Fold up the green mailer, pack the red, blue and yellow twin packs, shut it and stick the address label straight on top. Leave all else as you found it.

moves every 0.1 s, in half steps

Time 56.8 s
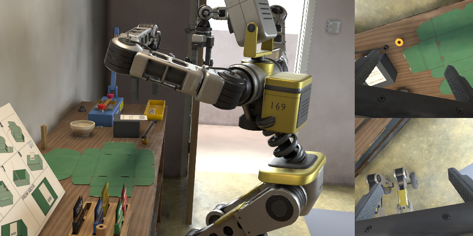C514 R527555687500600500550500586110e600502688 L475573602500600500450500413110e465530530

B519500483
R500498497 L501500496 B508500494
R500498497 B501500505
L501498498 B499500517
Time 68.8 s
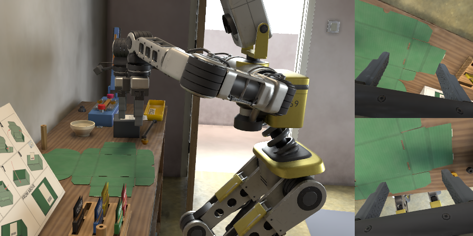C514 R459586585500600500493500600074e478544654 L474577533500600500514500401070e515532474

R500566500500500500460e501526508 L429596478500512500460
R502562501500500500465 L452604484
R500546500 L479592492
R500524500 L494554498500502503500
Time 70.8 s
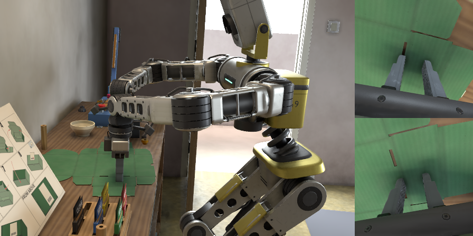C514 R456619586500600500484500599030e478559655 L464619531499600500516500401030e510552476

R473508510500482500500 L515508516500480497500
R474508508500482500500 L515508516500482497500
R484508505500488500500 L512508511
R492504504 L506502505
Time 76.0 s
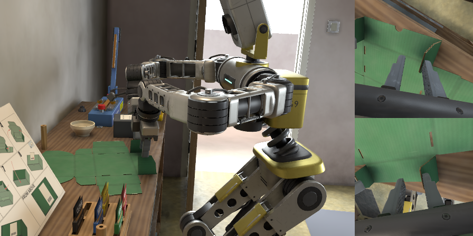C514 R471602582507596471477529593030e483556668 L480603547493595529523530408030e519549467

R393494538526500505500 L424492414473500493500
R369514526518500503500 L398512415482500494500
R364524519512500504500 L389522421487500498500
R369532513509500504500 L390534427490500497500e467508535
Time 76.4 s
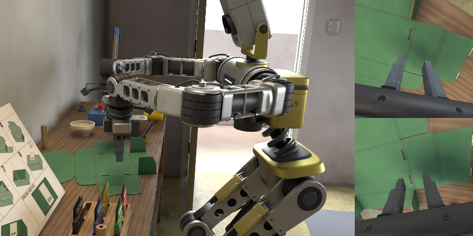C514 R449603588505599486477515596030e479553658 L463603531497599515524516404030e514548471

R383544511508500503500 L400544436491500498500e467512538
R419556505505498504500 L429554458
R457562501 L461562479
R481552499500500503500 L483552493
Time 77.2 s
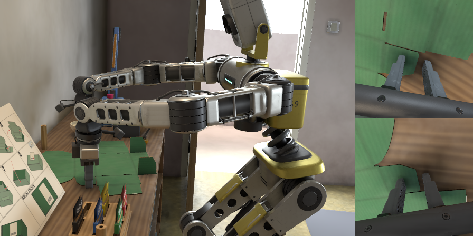C514 R426619589503600490476510597030e476559645 L444619519498599510525510404030e508554479

R502504487 L495504514
R504502478 L491502526
R505502479 L492502524
R503500490 L496500512
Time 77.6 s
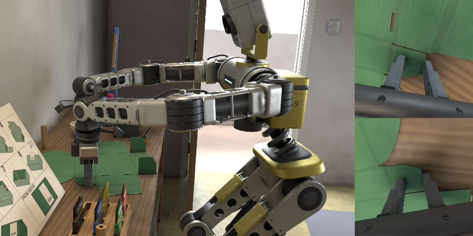C514 R427619587502600491476509597031e476559644 L443619521498600509525509404031e506554481

R503494490496500499500 L497494510504502501500
R505484486492500497500 L497484515508502503500
R508462476487500498500 L495462524514502505500
R509452472482500497500 L494452528518500506500
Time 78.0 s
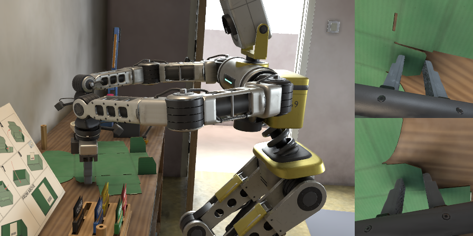C514 R427615587503599489477512597032e476558645 L443616522497599512524512404032e507553480

R502490494484498495500 L500490507516500505500
R496540522488498496500 L508540479513502502500
R497544518490500497500 L506544482
R501510496491500498500 L499508504509500502500
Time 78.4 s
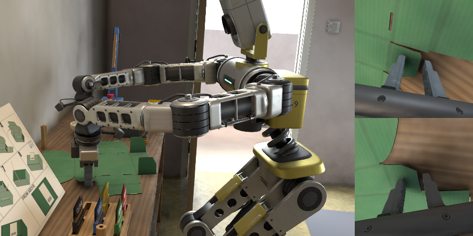C514 R426618589505598481477520595030e477561648 L443618520495598520524520405030e510556477

R506470475485500497500 L494470525516500505500
R508446466476500495500 L491448533525500506500
R514440448468500493500 L488440553531500508500
R518456431464498491500 L483454570534500508500
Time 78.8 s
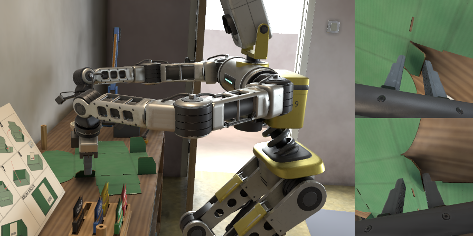C514 R428609582508593465478536591030e477560649 L442609527491593535522536410030e511555475

R519482424472500491500 L480482577528500506500
R518504421478500493500 L482504579522500507500
R516536435481500496500 L485536564518500506500
R511556458485500497500 L489554542515500503500
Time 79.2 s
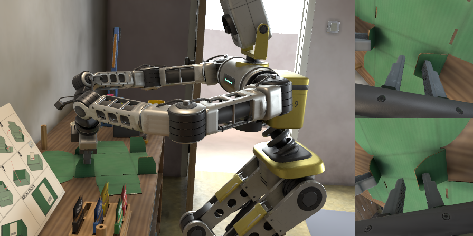C514 R432609566513585449480553583030e477565644 L438610543487585551520553417030e508561480

R504542481 L496540519509500502500
L498516506
R501504498
hold
hold
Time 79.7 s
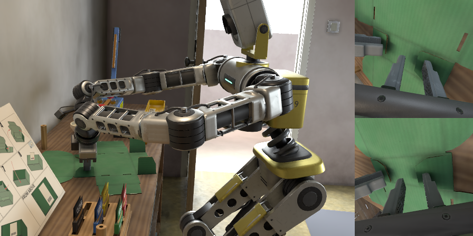C514 R432614564513583446480555581030e477568643 L437614545487583554520556420030e508564481

R500498500502500501500 L500500500497500500500
R500476507515500503500 L502476491485500497500e489462504
R496450519530500507500 L505450479469500492500e486436509
R495436541540500510500 L515434459458500489500
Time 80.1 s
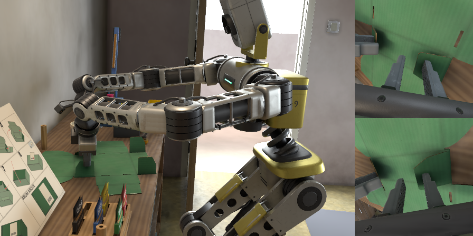C514 R432609566511589456479546586030e476563642 L438609543489589544521546414030e506557482

R495440564544500510500 L525438442456500490500
R510452584540500510500e501438533 L551452431460500490500
R530468597534500508500e511458563 L580470432466500492500
R557494602522500504500e522484591 L606494444479500495500
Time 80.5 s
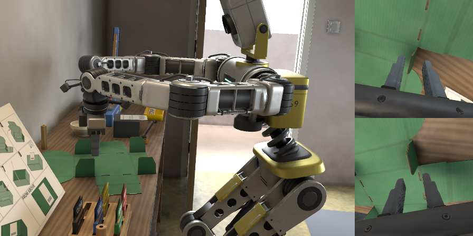C514 R435599583504599484477517596030e476550649 L449599529495599516524517404030e509545478

R568516600509500502500 L614514453
R536536606504500501500 L589534426497500498500
R497550609504500501500 L551550401497500498500
R482568581 L526570415497500498500
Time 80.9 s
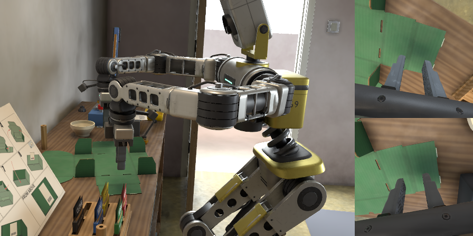C514 R442605606502599489477511597030e484553669 L467605513496599511524512404030e525547462

R488578546 L514578451
R496566519501500498500 L505568479
R498544506 L500546493
R500522500 L500522500
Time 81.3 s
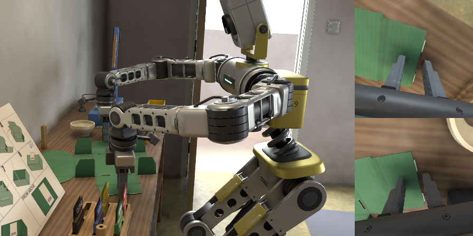C514 R440618612503599490477510597030e486558672 L469619507497599510524511404030e529553460

L500508500
hold
hold
R501504486 L497504515e486496509
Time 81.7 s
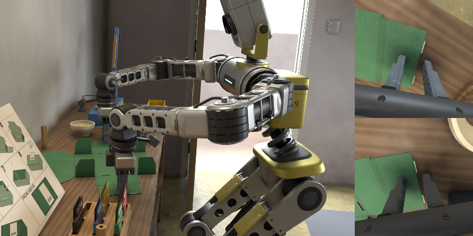C514 R440619612502600490477510597030e486558672 L469619507497599510524510403031e529553460

R503502475 L493502527e481496513
R502502477 L491502526e486498509
R503500490498498499500
R502494487496498499500 L496494512504500501500
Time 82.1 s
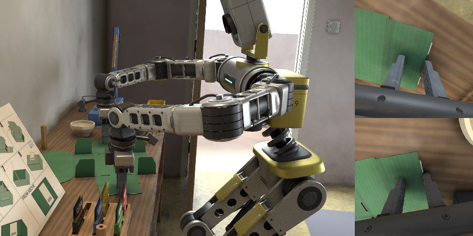C514 R440619610503600492477509597031e485558670 L468619509498600509524509403032e526552462

R503484485491498498500 L497486515509500502500
R505468479487498498500 L495468521515500503500
R507456473481498496500 L493456527521502505500
R510454463473498493500 L490452537527502507500
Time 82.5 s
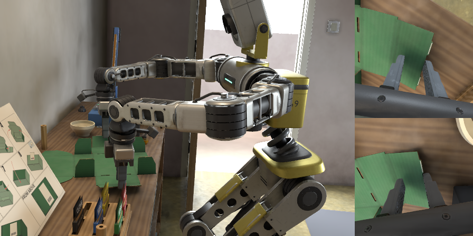C514 R441612608504599484477517596032e485557671 L468612511496599517524517405033e528551461

R510462460470498493500 L490460537528502509500
R503490485484500495500 L497486515516502505500
R497520515500500500500 L503520485502500501500
R492548531509500502500 L508548469491500498500
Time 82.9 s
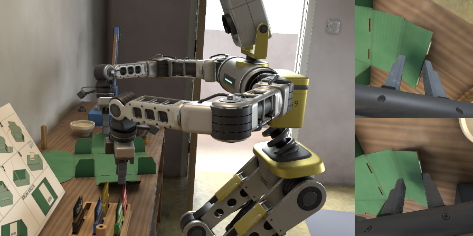C514 R441611608506597478477522595030e487557673 L468611510494597522524523406030e531551459

R494558528509500502500 L506556472491500498500
R497542510506500502500 L502540491494500498500
R503514490497500500500 L497514510502500501500
R507484478476500495500 L495486521522500507500
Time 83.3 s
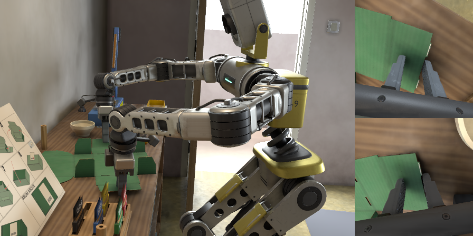C514 R440618610505598481477520595030e487560673 L468618509495598520524520405030e530554459

R506468475456500490500 L495468524544500510500
R508452469447498488500 L493450532555500513500
R511442458447498488500 L491442543555500513500
R511434451452500487500 L487434548548500513500e522504491
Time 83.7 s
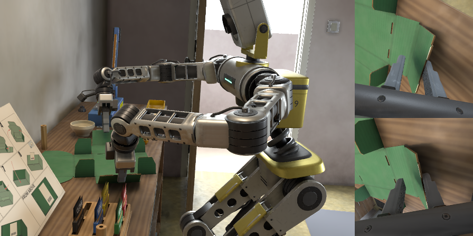C514 R442607603514583446480556580030e491562678 L466607516487582555521557420030e538556455

R512426449458500489500 L486424549541500512500e508494496
R515428436466500492500e495496494 L484426563533500509500e492496501
R518438421475500494500 L482438579525500506500
R523458408479500495500 L478458591522500504500
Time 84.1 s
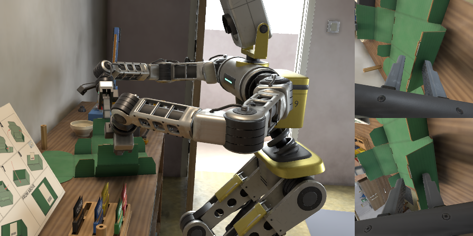C514 R446592588518568429484574566030e490562676 L463593530482567572516574435030e537556456

R524480403479500495500 L476480597521500505500
R523502408481500496500 L477502595516500505500
R520514418485500497500 L481514583515500503500
R511514451 L487514548
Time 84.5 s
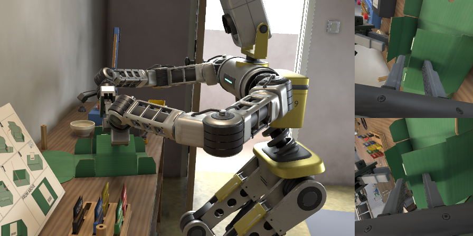C514 R450593570521558421486582556030e486567669 L458593549480558579514582444030e527560461

R501504488500500500500 L496502509502500501500
R492484531512500504500 L508484469488500499500e511472488
R485472564524500508500 L516472437475500494500
R481468583537500510500e504436525 L520468418463500490500
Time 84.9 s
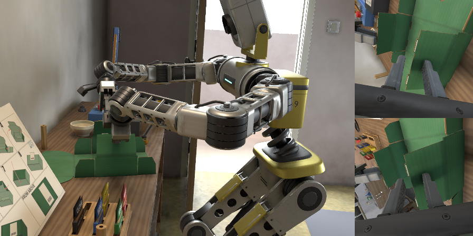C514 R449590576518565427484576563030e486563670 L460590543481565574516576437030e529556460

R483468584546500512500e501432516 L520470415454500488500
R489466566547500510500 L516468435452500487500
R498466540541500508500 L510466460458500489500
R500480517525500506500 L504478481475500494500
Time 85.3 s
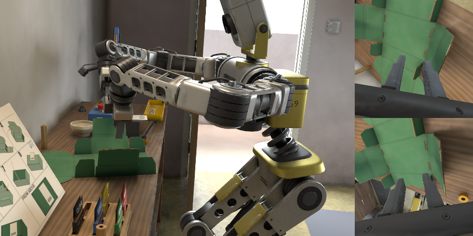C514 R446582590512588453479548585030e485550671 L463582529488587547521549415030e528544461

R501492506 L500492493490500497500
hold
hold
hold
hold
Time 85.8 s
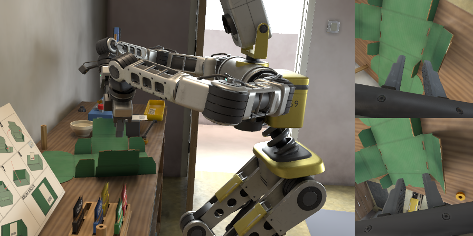C514 R446582591511588455479547586030e485549670 L463582528489588545522547414030e527543461

R495504494506522495540 L495510526508500503470
R489508487512546491540 L488520556516500505500
R484512481517566487525 L482528581524500505500
R481512479522580484500 L478534598528500506500
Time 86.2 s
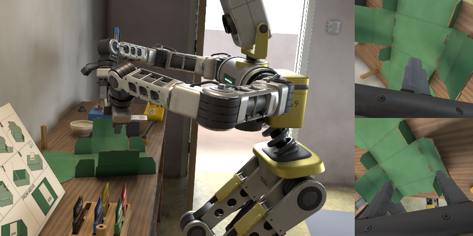C514 R444583589504591460508540591073e484547668 L461586539486583554520556420000e524547463

R482514477525588483500 L477542602527500507500e465536527
R484514478525592483500 L476552599524500508500e463540533
R484512481525592483500 L480564592516498505500e460542540
R483514480523590482500 L481576583509498502500e457538548
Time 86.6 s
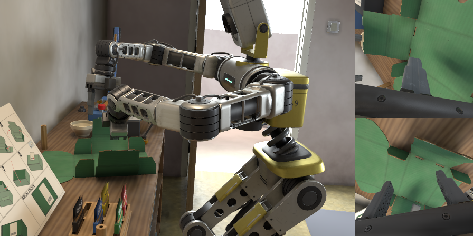C514 R441586584495598479569519570073e479541658 L456597560483572567518570430000e515555471

R477524478522586484500 L481580576
R467540478521578485500 L481580566
R451570479513550492500 L488572543
R444596481505520496500 L495562521
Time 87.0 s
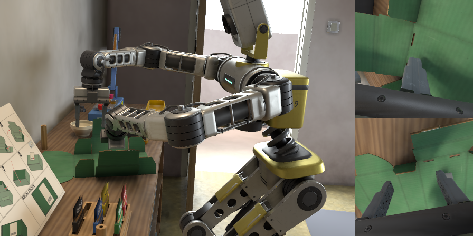C514 R433595579498600495596503526073e475542641 L453613574483571569518571431000e508563482

R461598489 L498554506
R485580497499500502500 L500546500
R497548500 L501542498
hold
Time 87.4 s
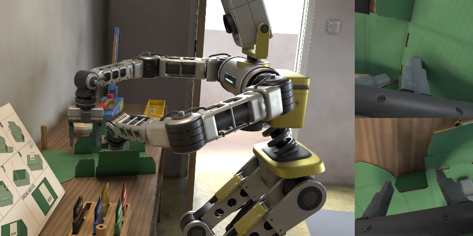C514 R429612578498600496597503524073e475551636 L452618575481569570516573433000e508567483

L501540498495500496500
hold
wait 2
R496502499
R494504501 L501540498
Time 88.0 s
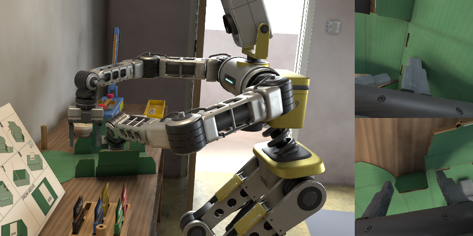C514 R429612578497600495597504524073e475551636 L452618575482568571516573434000e508568482

R494504501
hold
hold
R508502503e500490507 L504546495e496508509
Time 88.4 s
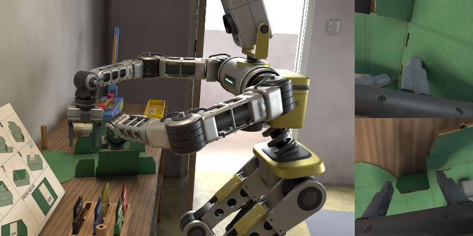C514 R428612578498600495597504524073e475551636 L452618575482568571516573434000e508568482

R518502506 L505550494e498508506
R520498507 Le501514506
R520496507
R528492506501500498500
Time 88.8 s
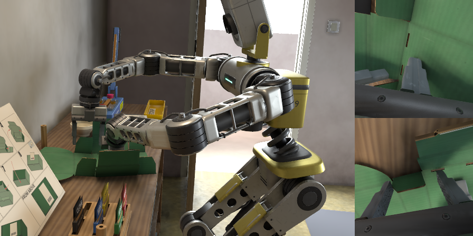C514 R431611579496600495597505524074e475549640 L452618575481567572516574435000e508568482

R534490508501500498500 L505550494
R538494508501498498500
R541498508500498500500
R543504509500500500500
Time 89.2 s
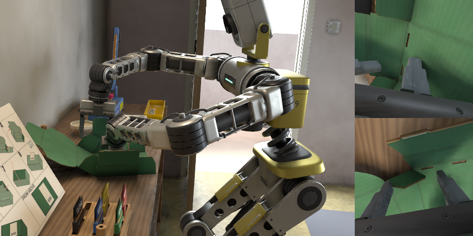C514 R437606580490599493596511524074e476546647 L452618575481567572516574435000e509568482

R543510509500500500500
R543518509500500500500
R543524509500500500500
R542528511
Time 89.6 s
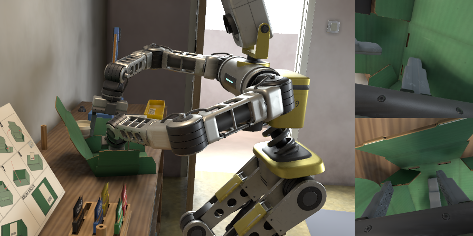C514 R444605581484598492596517523073e478544654 L452618575481567572516574435000e509568482

R537530510502498494500
R524528508
hold
hold
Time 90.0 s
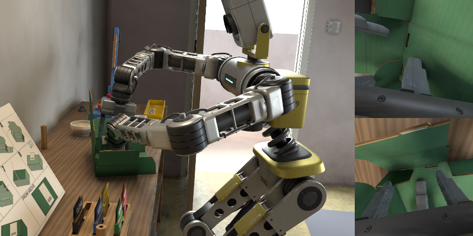C514 R450606583483598491595518524073e478545656 L452618575481567572516574435000e509568482

R498512503
R496480505
R502446507503500492500
R541438512505500484500
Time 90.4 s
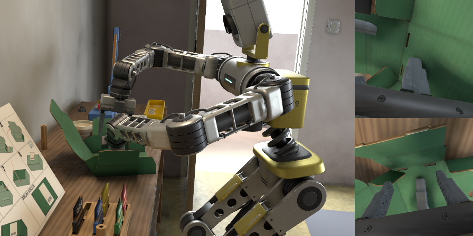C514 R451603583486599492596516524073e479542657 L452618575481567572516574435000e509568482

R581464522507500473500
R588518525507500478500
R575564520502500487500e506522522
R543582512500500493500e501530508
